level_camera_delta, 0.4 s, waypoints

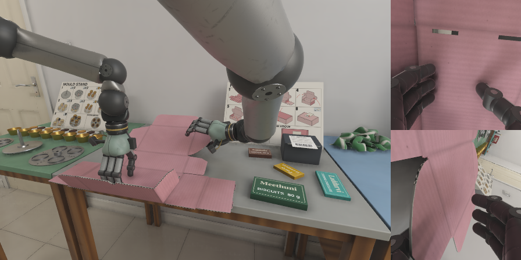R -5 253 704, -78 27 56, -45 -86 -22, 47, tips 0 -34 145, 23 30 146, 0 30 146, -23 30 147. L -228 321 524, -1 100 -4, 26 4 96, 55, tips 0 37 144, 23 -36 146, 0 -36 147, -23 -37 147. Base. Camera 1121, -1 31 95, 100 2 0

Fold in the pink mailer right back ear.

R484444437551465460497t500503499i500500500m500500499r500500500 L498509497496500501499t500501501i500500500m500500500r500500500 B500500500
